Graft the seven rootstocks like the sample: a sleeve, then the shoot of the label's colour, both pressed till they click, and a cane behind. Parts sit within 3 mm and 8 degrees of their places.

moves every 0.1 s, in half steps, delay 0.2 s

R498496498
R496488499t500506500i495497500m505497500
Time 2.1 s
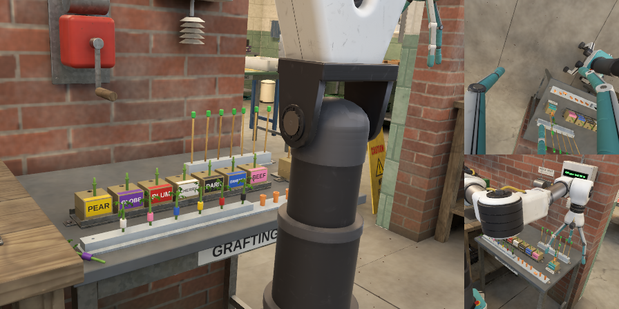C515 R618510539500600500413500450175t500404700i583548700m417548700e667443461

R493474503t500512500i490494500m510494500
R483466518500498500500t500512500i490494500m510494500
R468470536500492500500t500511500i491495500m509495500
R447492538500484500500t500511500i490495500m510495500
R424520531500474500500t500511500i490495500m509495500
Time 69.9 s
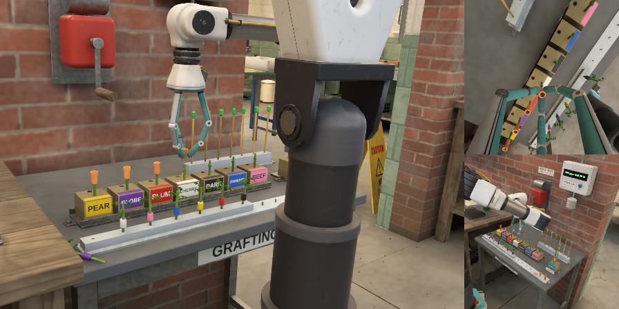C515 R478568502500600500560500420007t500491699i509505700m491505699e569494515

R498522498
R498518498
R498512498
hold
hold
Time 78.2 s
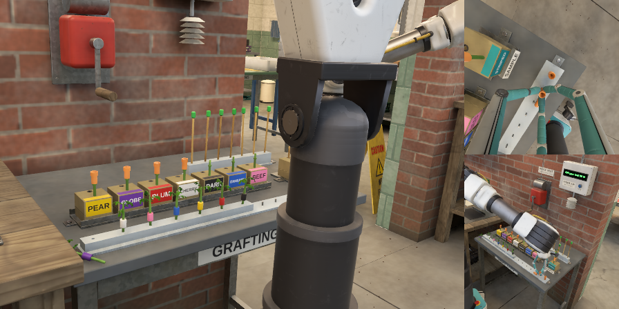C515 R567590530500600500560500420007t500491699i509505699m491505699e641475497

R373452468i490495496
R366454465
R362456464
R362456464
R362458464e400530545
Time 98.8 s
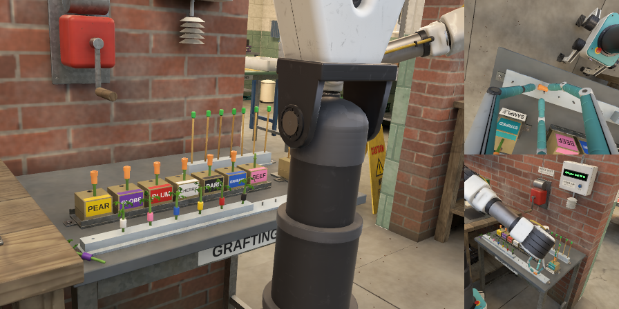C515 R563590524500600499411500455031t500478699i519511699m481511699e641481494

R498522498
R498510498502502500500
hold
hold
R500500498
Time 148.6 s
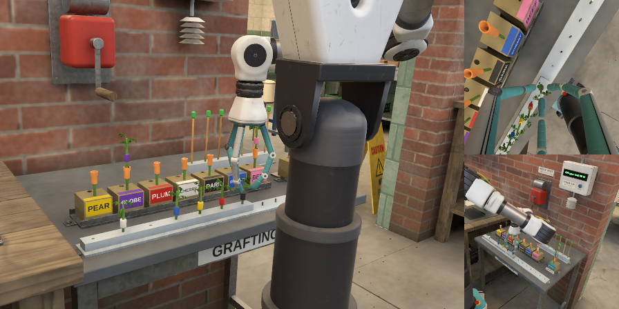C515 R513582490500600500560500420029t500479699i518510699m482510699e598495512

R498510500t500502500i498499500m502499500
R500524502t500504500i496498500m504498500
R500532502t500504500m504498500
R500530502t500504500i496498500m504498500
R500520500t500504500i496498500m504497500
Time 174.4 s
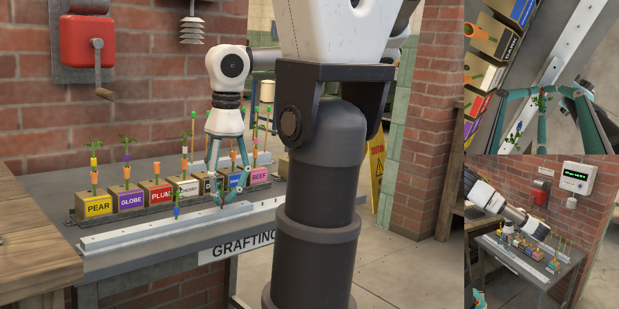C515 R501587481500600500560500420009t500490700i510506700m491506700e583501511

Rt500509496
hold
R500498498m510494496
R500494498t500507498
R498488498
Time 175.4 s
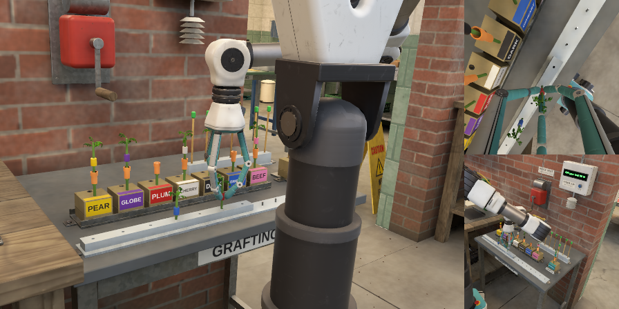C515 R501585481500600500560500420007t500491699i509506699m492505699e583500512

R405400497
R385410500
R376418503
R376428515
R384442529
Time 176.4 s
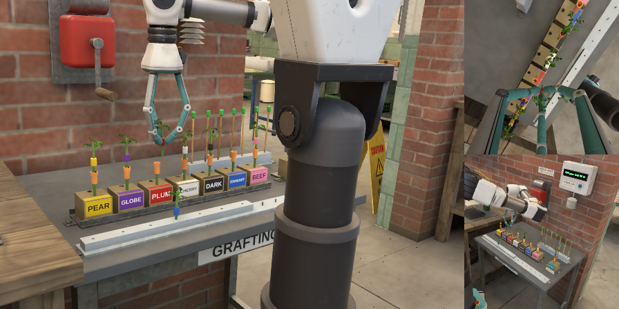C515 R466557488501600500560499420007t500491699i509506699m492505699e551489514

hold
hold
hold
hold
R499506496t500507497i490494496m510495496
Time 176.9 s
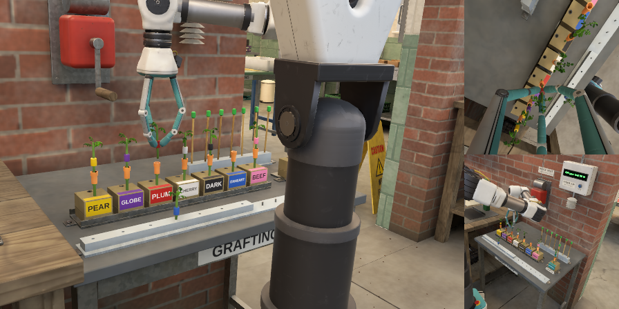C515 R464559491500600500560500420008t500491699i510506700m491505699e550490513

R497514495t500512495i484490493m516492493
R497520495t500515494i480488491m519490491
R496522497
R498524498
R500526500
R500528500
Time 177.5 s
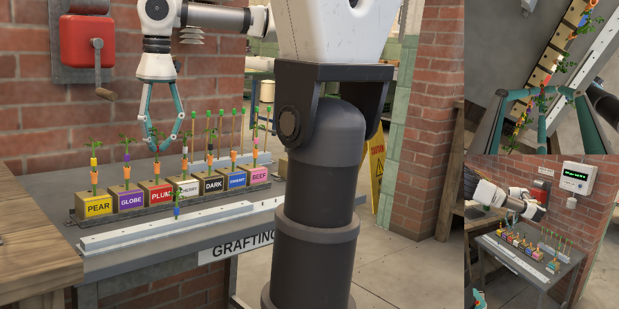C515 R463562491500600500560500420006t500492699i509506699m492505699e550491513

R500526500
R500526498i478487490m519489492
R500528498t500517493i475485488m522488490
R500528498t500520492i474485487m525485488
R502526498i472484487m526484488
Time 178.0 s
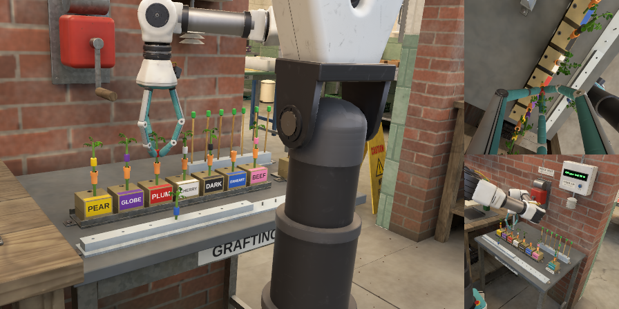C515 R463566491500600500560500420006t500492698i509505699m493505698e550492512

R502516498t500520492
R502506498
R502500498
R502498498
R502498498
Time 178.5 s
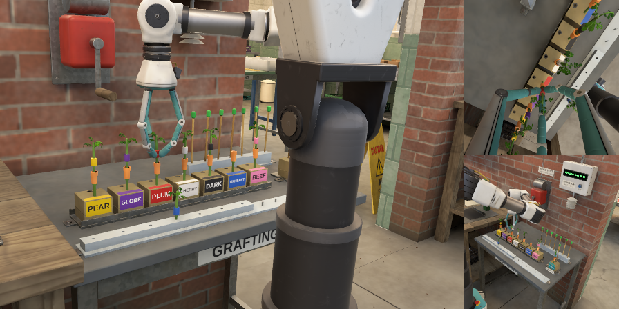C515 R463566491500600500560500420005t500492698i509506698m493505698e550492512

hold
hold
Rt500515494i479488491m520488491
Rt500505498i493496497m507496497
R501502496t500499500i501500500m499500500
Rt500499500i501501500m499501500
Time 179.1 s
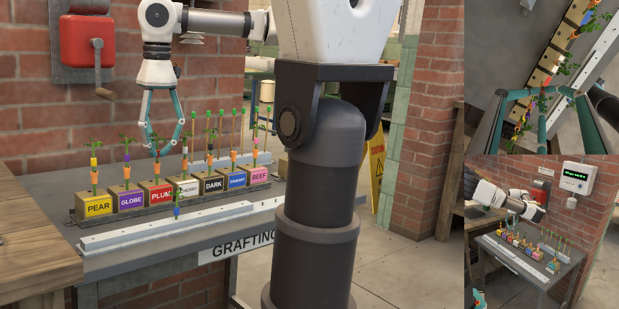C515 R463565491500600500560500420006t500492698i510506699m493505699e550492512

R500500498t500499500i501501500m499501500
R500498498t500498500i502501500m498501500
R500496498t500494500i505503500m495503500
R499494494t500491500i506503500m493504500
R491494478t500493501
R482492461t500496501m496501501
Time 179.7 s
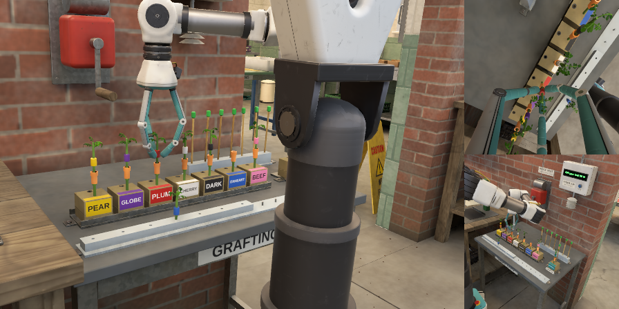C515 R464566491500600500560500420015t500488698i513508699m489507699e550492512

R477494442
R481496428
R507506418
R540516411
R571528410
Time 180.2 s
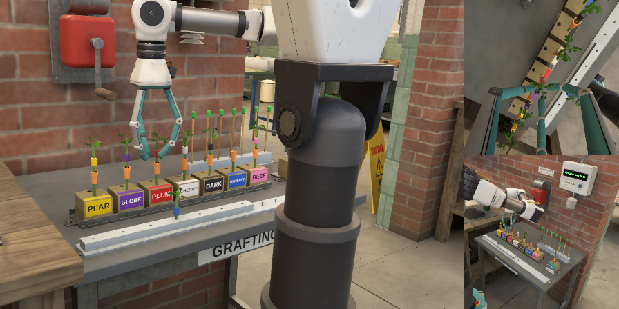C515 R461565486500600500560500420028t500480699i518510699m482510700e546493510

R588534415
R584538428
R570540442
R544548462
R523556479
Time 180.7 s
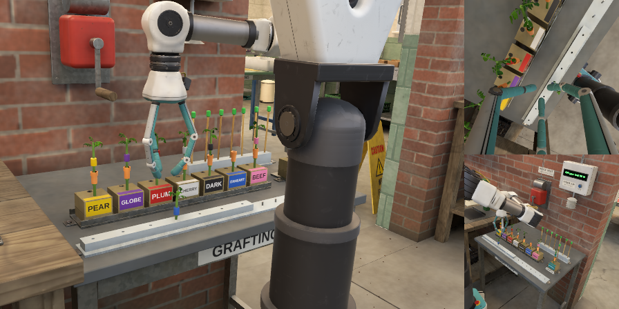C515 R472570468500600500560500420028t500480699i518510699m482510700e552499509

R507556491
R503550496
R501532496
hold
hold
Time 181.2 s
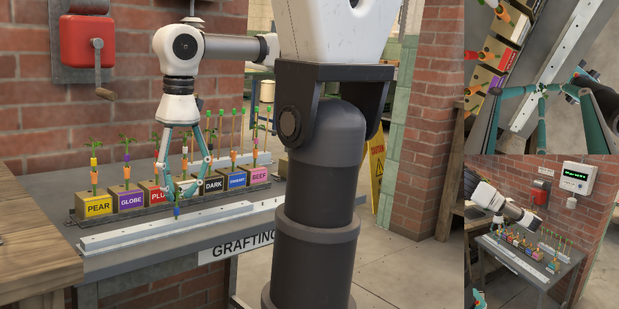C515 R478579464500600500560500420028t500480699i518510699m482510700e556504507

R498500498
hold
hold
R498512500t500504500i496498500m505497500
R498524500
R498532500t500504500m505497500
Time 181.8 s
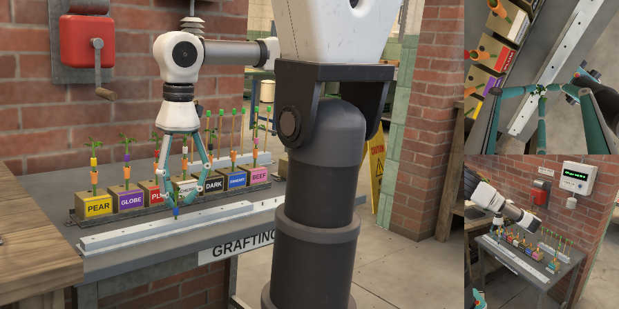C515 R478582464500600500560500420027t500480699i518510699m482510700e556505506

R498530498t500504500i496498500m505497500
R498520498t500504500i496498500m505497500
Rt500504500i496498500m505497500
Rt500504500i496498500m505497499
Rt500501500i501500500m501500499
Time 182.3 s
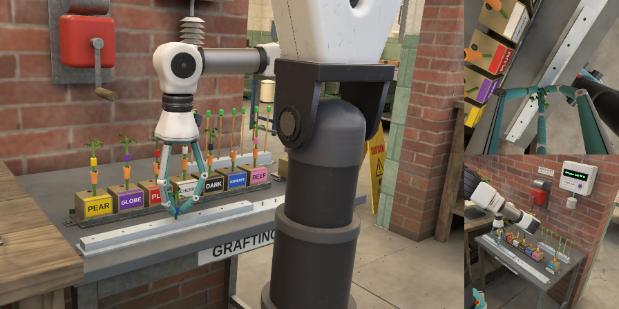C515 R478587464500600500560500420011t500487699i511507699m491505700e556507505

Rt500503499i495497498m506497498
Rt500507497i490494496m511494496
Ri489494496m511493496
Rt500507497m510494496
R500494498
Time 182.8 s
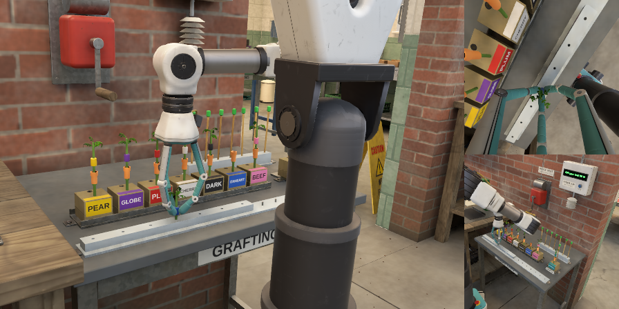C515 R478588464500600500560500420007t500489699i510506699m493504699e556507505

R500488498
R498472498
R500458500
R511446510
R525440522
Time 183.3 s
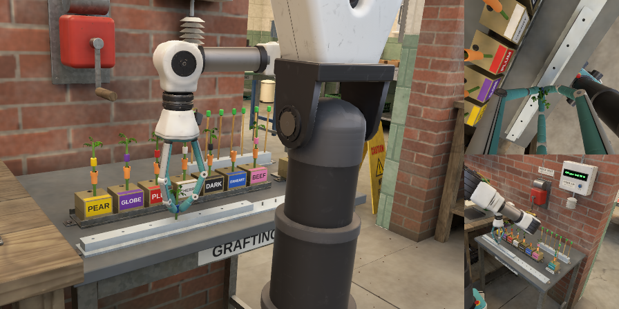C515 R478586464500600500560500420007t500490698i510506699m493504699e556506505

R549438546
R570438568
R588440587
R596442596
R598444596
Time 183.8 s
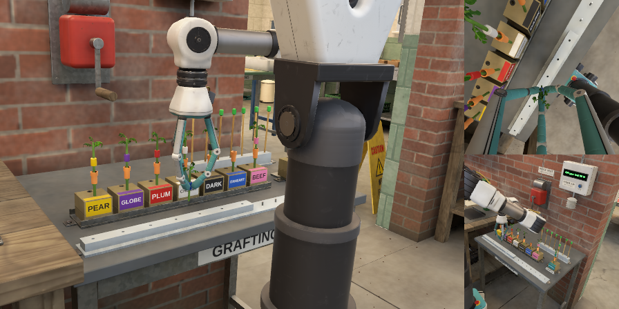C515 R485575472500600500560500420006t500490698i509505699m493504699e563501511

R600444597
R598444598
R596446600
R584448608e611434503
R567452614
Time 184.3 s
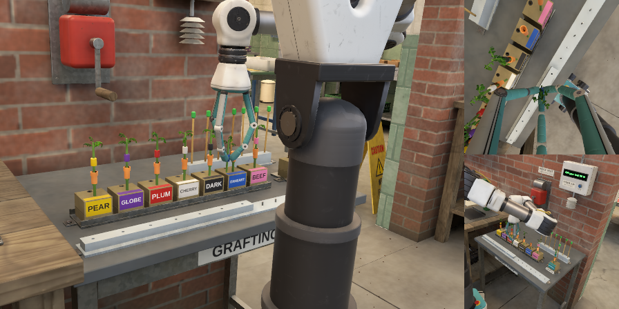C515 R505564491500600500560500420006t500490698i509505699m493504699e587490517

R528462618
R490474616
R462488601
R453500584
R461512555
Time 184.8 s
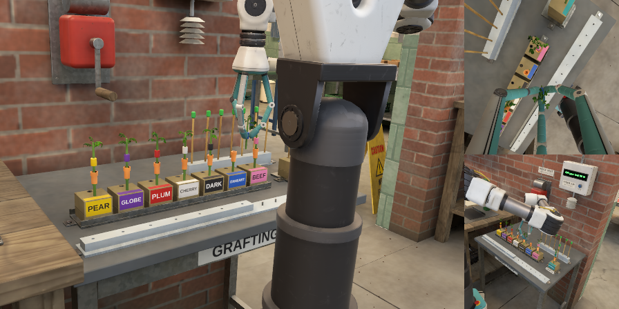C515 R513557514500600500560500420006t500490698i509505699m493504699e602480518

R475518532
hold
R495508503
hold
hold
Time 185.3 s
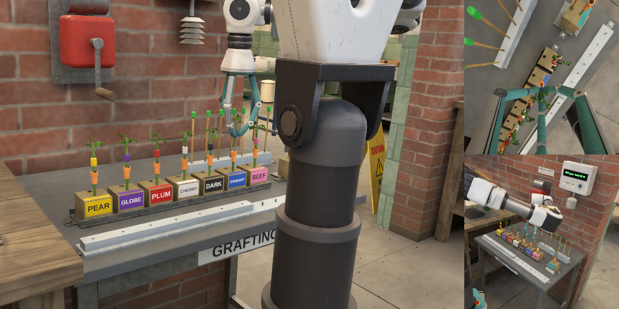C515 R507559523500600500560500420007t500490698i509506699m493504699e595480519

hold
R499506496t500508498i487493495m513493495
R499514496t500515495i479488490m521488490
R499520496t500519492i474485486m526485486
R498522498t500519492
R498524498
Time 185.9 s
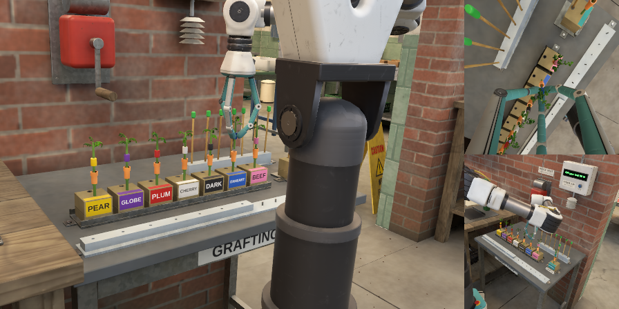C515 R507560523500600500560500420006t500490699i509506699m494503699e595481519

R499528496i474484487
R499528496
R499526496
R500524498
R500528498
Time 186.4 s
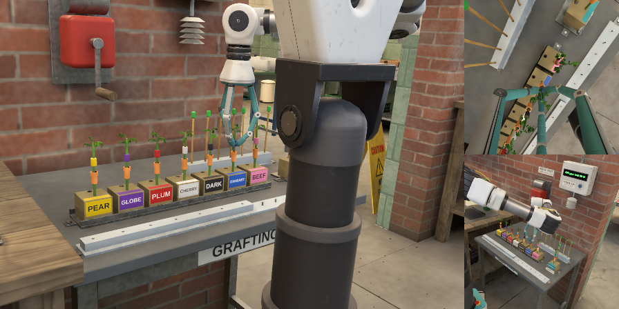C515 R507565523500600500560500420005t500490698i509506698m494503699e595483518

hold
Rt500519493i475484488m526485487
R500514498
R502506498
R502500498
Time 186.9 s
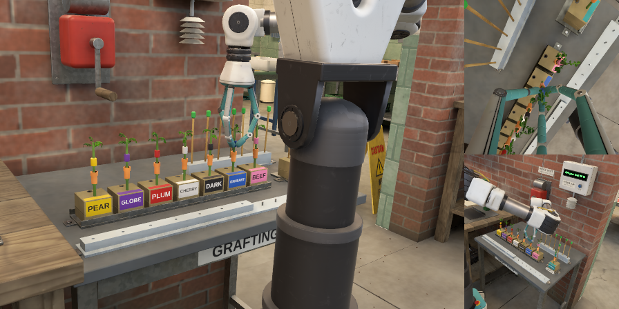C515 R507566523500600500560501420005t500491697i509507698m494504698e595484518

R502496498
hold
R501498496
hold
hold
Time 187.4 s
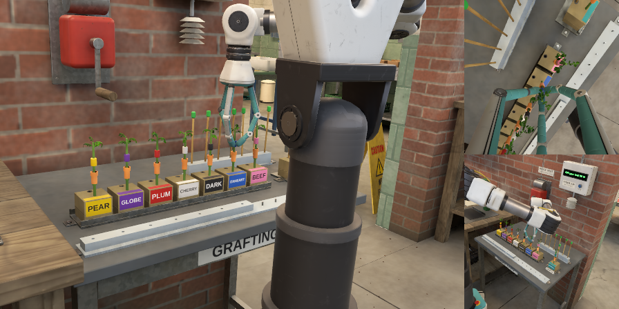C515 R507566523500600500560500420005t500491698i509506698m494504698e595483518

Rt500510497i487492495m514492494
R500500498t500501500i499500500m500500501
Rt500499500i501501500m499501500
Rt500499500i501501500m499501500
Rt500498499i501501499m499501499
Rt500498500i502501500m498501500
R499496496t500491501i507503501m490506500
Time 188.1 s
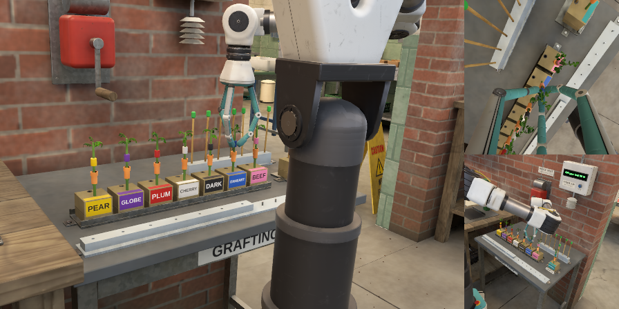C515 R507566523500600500560500420010t500488698i511508699m492505699e595483518

R496494499
R486492512m493504500
R475490531
R460488548i501500500
R452480559i501500500
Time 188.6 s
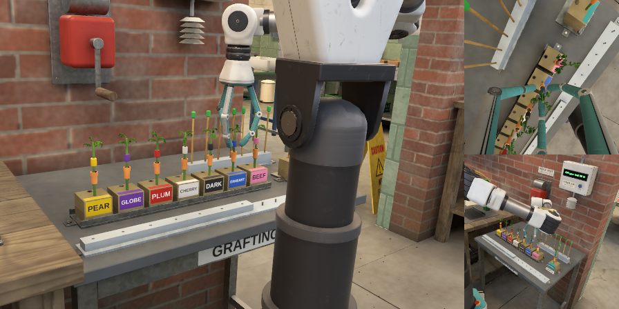C515 R507565523500600500560500420028t500480699i517511699m482511699e595483518

R456464552
R461448543
R452434545
R436428557
R418430570
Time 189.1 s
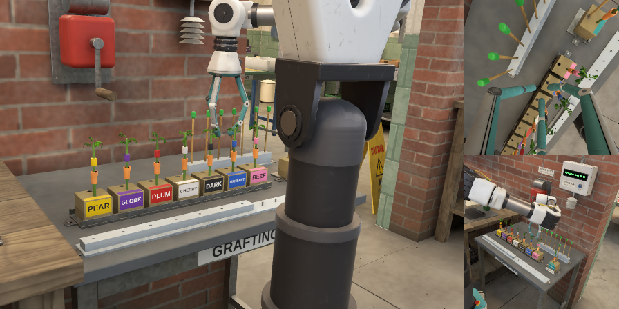C515 R498560534500600500560500420029t500479699i518511699m482511699e586481520

R409438577
R416452570
R430466558
R456490538
R475506520
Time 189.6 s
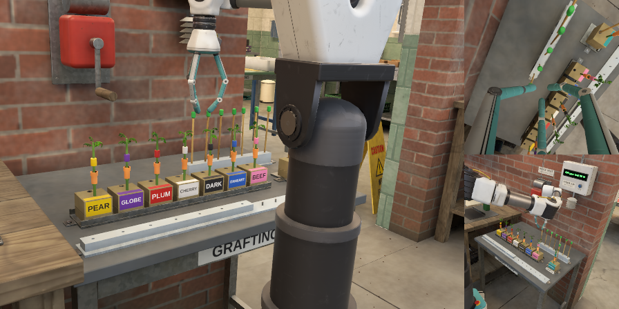C515 R485549546500600499560499420029t500479699i518511699m482511699e570475522

R491512507
hold
R498502498
hold
hold
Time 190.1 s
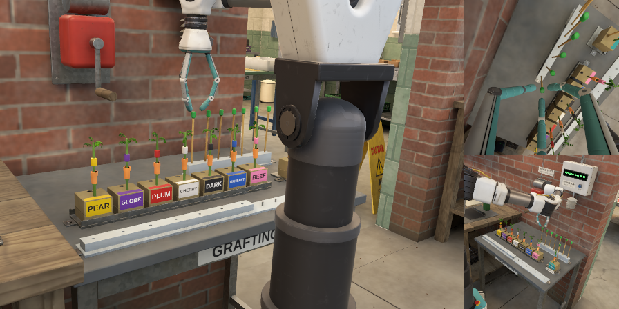C515 R479549552500600500560500420029t500479699i518511699m482511699e563474522

hold
R499512492t500501500i498498500m501499500
R500522490t500507500i493496500m506496500
R502526490t500510500i491494500m509494500
R501520492t500501500i498499499m502499500
R501510496t500505498i492495497m507496497
Rt500503500i498499500m503499500
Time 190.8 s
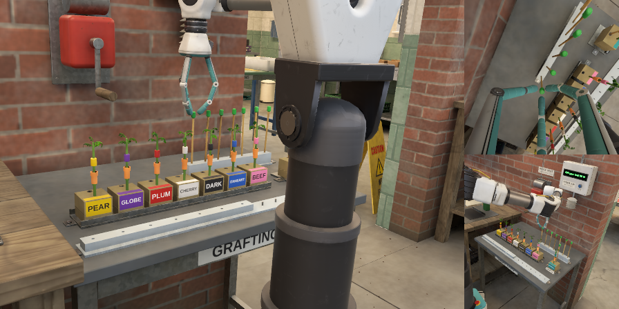C515 R479552551500600500560500420016t500486699i512507699m487507699e563476521

Rt500502500i497499500m503498500
Rt500504499i494497498m507496498
Rt500506497i490494495m510493495
R498498498t500505498i492496497m508495497
R498496500t500506498i492496497m508495497
R498492502
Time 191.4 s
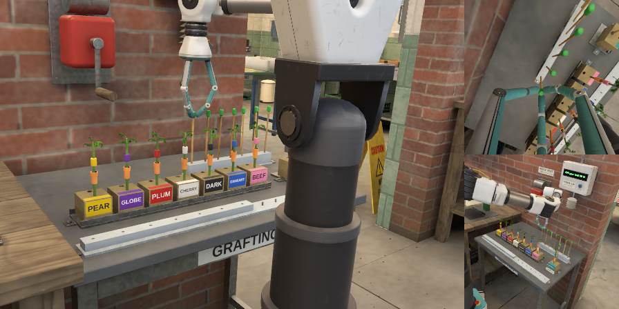C515 R479554551500600500560500420008t500489698i508505698m491505698e563476521

R498484502m509495497
R498476502i492495497
R500458500
R498444498t500507498i491495497m510494496
R492438487
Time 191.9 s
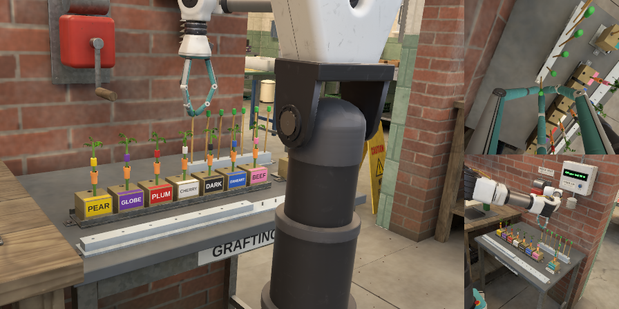C515 R479552551500600500560500420008t500489698i508504698m491505698e563476521

R482442473
R458454443i490495496
R436464417
R418476392
R409482381
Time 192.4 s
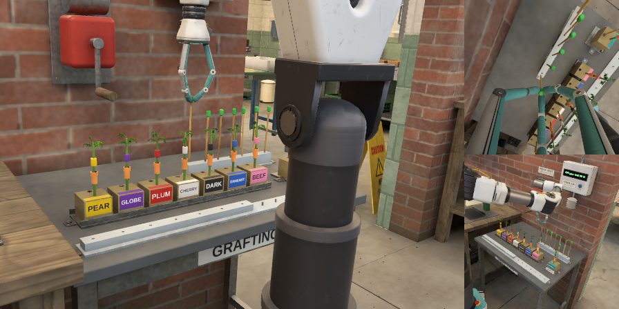C515 R477542549500600500560500420007t500489698i508504698m491505698e562471522

R404486374
R403488371
R403488371
R403488371
R403488371
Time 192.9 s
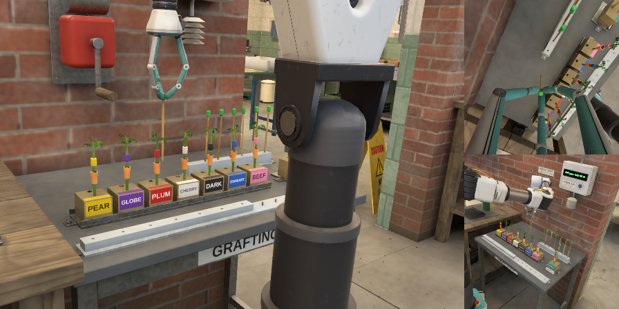C515 R460539527500600500560500420007t500489698i508504698m491505698e548471519

R403488371
R403490371
R404490374
R411492383
R423496397
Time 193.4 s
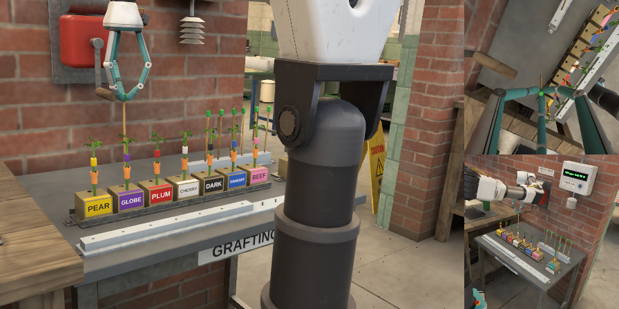C515 R441537503500600500560500420007t500489698i508504698m491505698e529471510

R442502420
R460508445
R477506468
hold
hold
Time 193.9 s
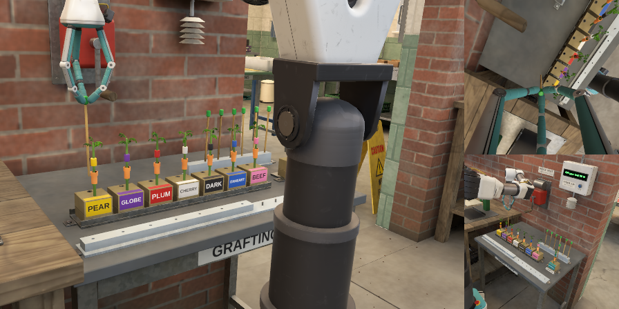C515 R426537484500600500560500420007t500489698i508504698m491505698e514470500

hold
hold
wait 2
R503500492
R508500487
R514500478
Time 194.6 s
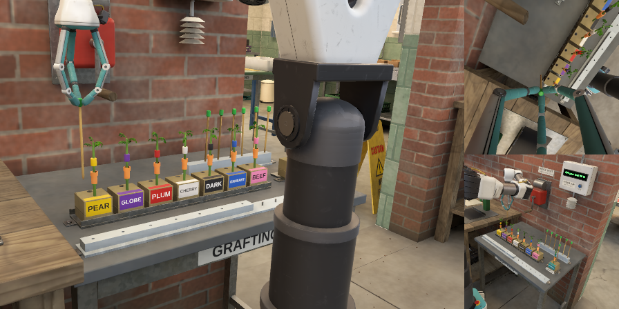C515 R425537483500600500560500420007t500489698i508504698m491505698e513470499

R521500471m511493495
R526502462
R529506458
R524510465
R516514476
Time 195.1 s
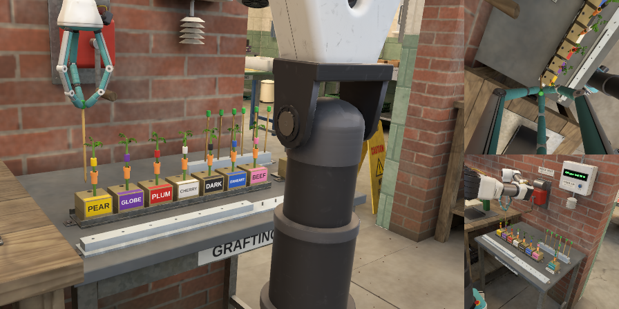C515 R428538478500600500560500420007t500489698i508504698m491505698e515471500

R508520485
R504522490
R501518494
hold
hold
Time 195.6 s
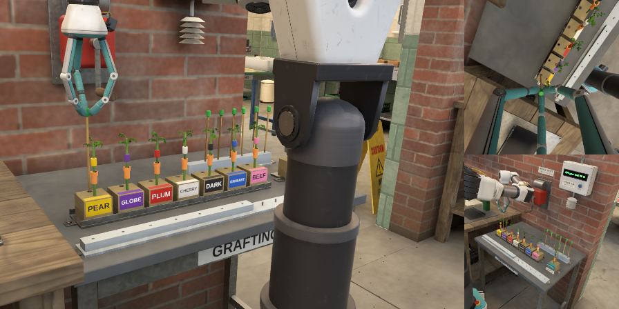C515 R431541475500600500560500420007t500489698i508504698m491505698e516474500

hold
hold
R498514502t500505499i492496497m508494496
R499526508t500504499i494497498m507495497
R498534510t500503499i495497498m506496497
R499532508i495498499m506496498
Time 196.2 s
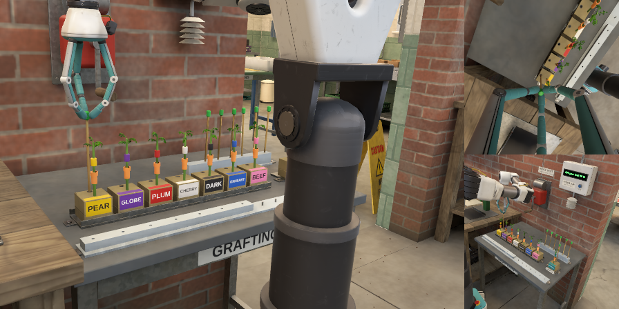C515 R431543475500600500560500420008t500488698i508504698m491505698e516475500

R499524504t500503500i496498499m505497498
R500518500
hold
Ri496499499
Rt500503499m504497499
